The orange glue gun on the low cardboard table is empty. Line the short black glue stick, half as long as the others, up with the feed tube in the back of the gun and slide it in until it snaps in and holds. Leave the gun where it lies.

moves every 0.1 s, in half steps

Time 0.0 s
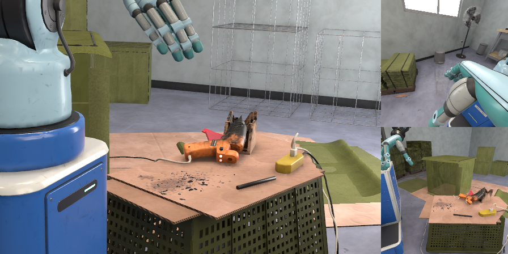C514 R495530527546588508528494404114t518487647i525624648m505625649r485625645l467623622e443399484

hold
Rm500498500
Ri497500500m500477498r500488501l500497501
Ri495500500m500448482r500451492l502474508
Ri494500499m502436454r502430465l507437495
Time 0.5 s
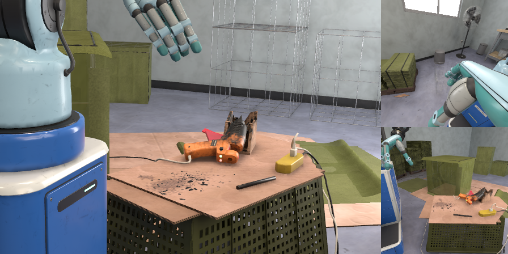C514 R495530527546588508528494404098t518487647i521623648m504583638r485590642l468605629e443399484

Rm503455450r503442437l509429462
Ri498502499m502482465r503473449l506455446
Rm501496486l501488458
Rm500498492l500500484
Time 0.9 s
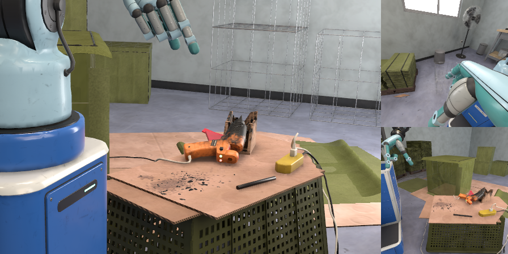C514 R495530527546588508528494404081t518487647i518621649m507552593r488547583l474545576e443399484

Ri499500500m500500494r500501495l500501493
R506508510t500503501i500496500m500500496
R519520529500498503500t500507501i500493500
R537538553500496503500t500510501i500491500
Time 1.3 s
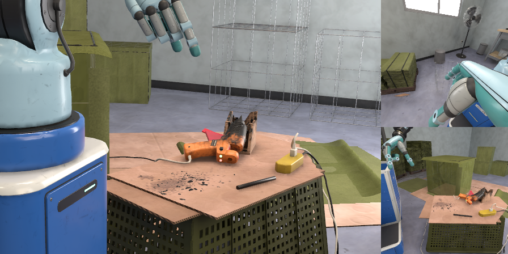C514 R497532530546589509528495404073t518492648i518614649m507552588r488548579l474546571e444399486

R550554575500492506500t500511500i500490500
R559566589502490506500t500510500i500490500
R564572595504490507500t500510500i500489498
R567576598507488505500t500510500i500490492
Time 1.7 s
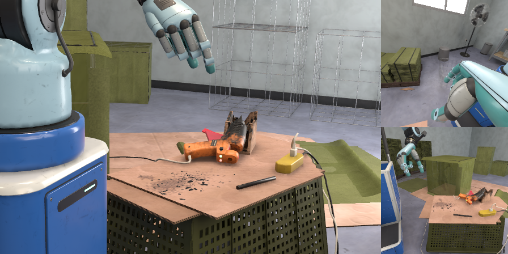C514 R506542544542590511533496406052t518506648i518600648m507552588r488548579l474546571e450406500

R567578598508486504500t500510495i500490486
R567578598508486504500t500511488i501491483
R565578597510484502500t500510484i501491489
R565580597510484502500t501507486i502491495
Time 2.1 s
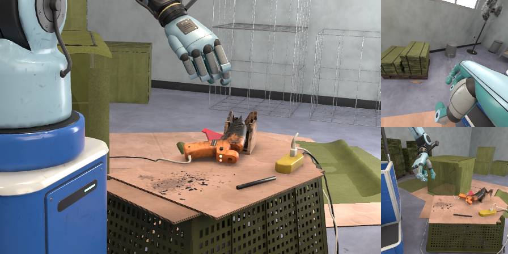C514 R516555560539590517540500408031t519520634i519587630m507552588r488548579l474546571e457416514

R564582595510484502500t501507491i501490499
R564584595507484505500t501508496i501495500
R563586593505482506500t501510498i501495500
R563586593502482509500
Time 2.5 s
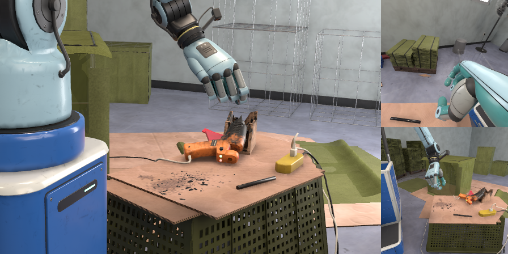C514 R526569575534591523547504412017t520530628i521579630m507552588r488548579l474546571e465427526

R563588593498482510500t500502500i500497500
R563590593495484512500t500501500
R562594592490484516500t500502500
R559598589485484520500t500499499i500499499
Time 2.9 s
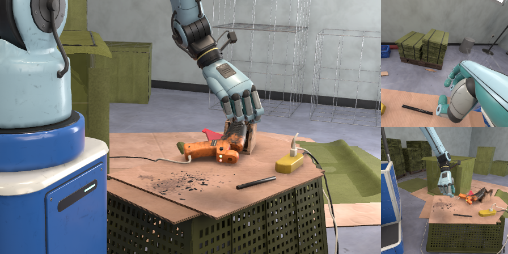C514 R536583590525594521554504416013t520533628i521577630m507552588r488548579l474546571e474442538

R558602587480484522500t500502499i500496498m500500499r500500498l501501499
R555606584478486524500t500501500i500500499m500500501r500500499l501500500
R553610578477488525500i500499500m500501500
R547618568475488526500t501501501i500502501m500500501r500500501
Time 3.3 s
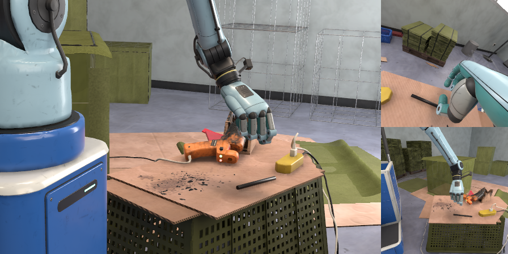C514 R544600603511599510560501420012t520534628i521576629m507552588r488548578l475546571e483463549

R539624559477488525500
R529616544483492520500
R518592527
R507558512497498505500
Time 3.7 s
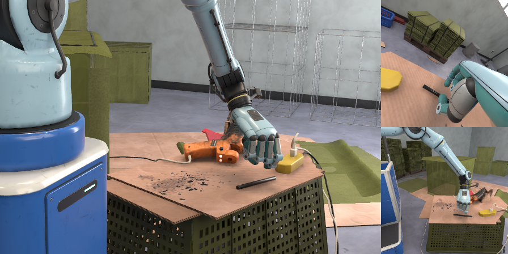C514 R548618609500600500563500422012t521535628i521577630m507552588r488548579l475546571e489488556

R501530504
hold
R501502502
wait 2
R500500500
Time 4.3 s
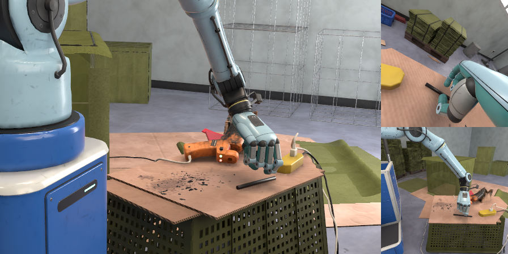C514 R548621609500600500563500423012t521535628i521577630m507552588r488548579l475546571e489492557

R499504498
R500508497
R500512494
R500514494500498500500
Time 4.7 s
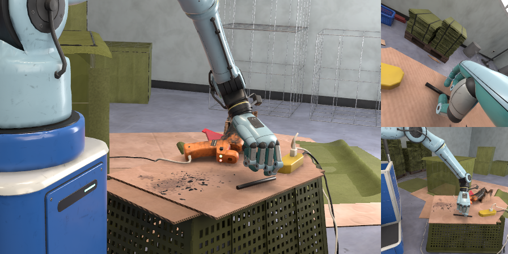C514 R548622609500600500563500423012t521535628i521577630m507552588r488548579l475546571e489492557

R500514494
R500514494
R502514496
R502514496
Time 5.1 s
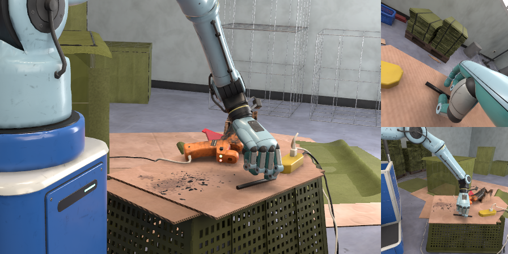C514 R549624608500600500564500423012t521535628i521577630m507552588r488548579l475546571e490494557

R499514496
R499514496
R500512497
R500510497
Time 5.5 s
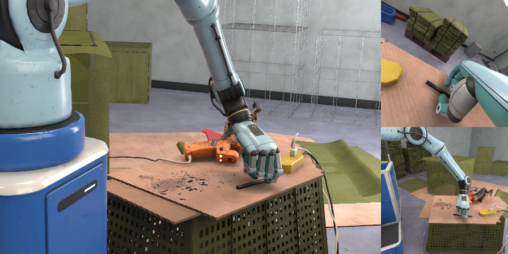C514 R549626608500600500564500423012t521535628i521577630m507552588r488548579l475546571e490495557

R500508500
R500508500
R500508500
R500508500
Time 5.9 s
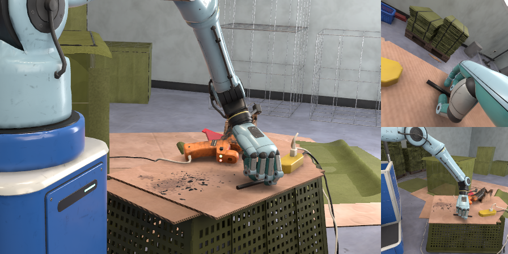C514 R549628608500600500564500423012t521535628i521577630m507552588r488548579l475546571e490496557

R500510500
R500510500
R499510498
R500500500
hold
Rt499500500i499500501
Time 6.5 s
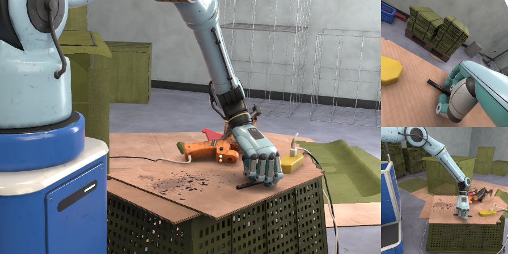C514 R549629608500600500564500423012t521535628i521577629m507552588r488548579l475546571e490497557

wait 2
R499500498
Rt501501500i500499500
Rt501505500i501495500
hold
Rt500503500i501495500
Rt499501500i500495500
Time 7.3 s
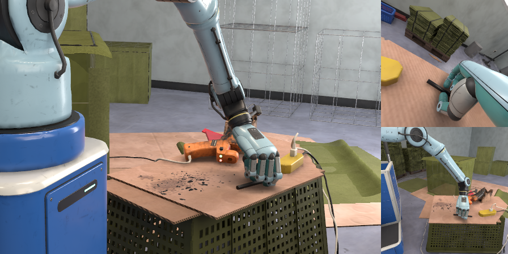C514 R549629608500600500564500423005t521539628i522572630m507551588r488548579l475546571e490497557

Rt499501500i500495500
Rt500502500i500495500
Rt500504500i500495500
Rt500504500i500495500
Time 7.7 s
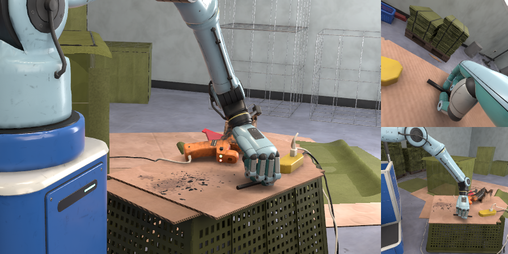C514 R549629608500600500564500423000t521541628i522567630m507551588r488548579l475546571e490497557

Rt500500499i500499499
Rt501502498i501498498m500500499r500500498l500501499
Rt501505497i501496497m500500496r500500496l500500497
Rt501506497i501495497l501500497
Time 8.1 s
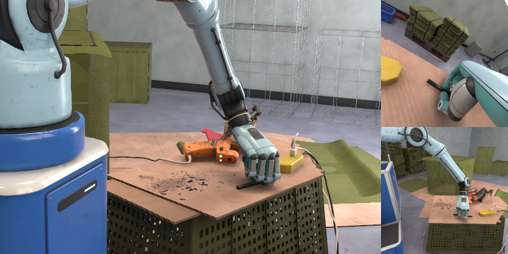C514 R549629608500600500564500423000t521542628i522566629m508551587r488548577l475547570e490497557

Rt501506498i501494498m500500496r500500496l501501497
Rm500500496r500500497l501501497
Rm500500496r500500497l501501497
Rm500500496r500500497l500500497
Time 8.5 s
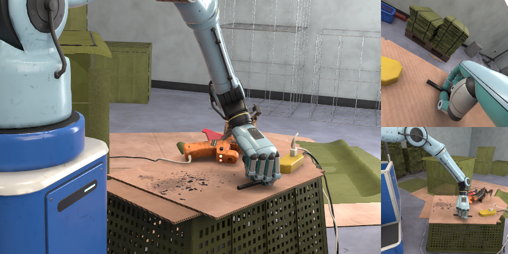C514 R549629608500600500564500423000t521542628i523565630m508552581r488548573l475547566e490497557

Rt500506497m500500496r500501497l500500497
Rm500500496r500501497
R500496500r500501497l500501498
R500490500m500501498l500501498
